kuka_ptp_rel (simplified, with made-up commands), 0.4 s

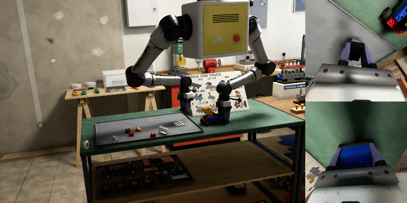R joints 17 45 -93 120 16 -76 9, 142 -168 864, 0 0 -100, -98 19 0, 63. L joints 43 25 -101 114 38 -83 19, 257 43 924, 0 0 -100, -98 -20 0, 31. Torso joints 565. Camera -1247 892 1436, 89 -37 -26, -40 -92 -6

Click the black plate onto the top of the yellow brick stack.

R: GRIP(53.4)
L: PTP_REL {A1 0.15, A2 -11.99, A3 -3.10, A4 1.93, A5 0.47, A6 -8.14, A7 -2.43}
L: GRIP(0.0)
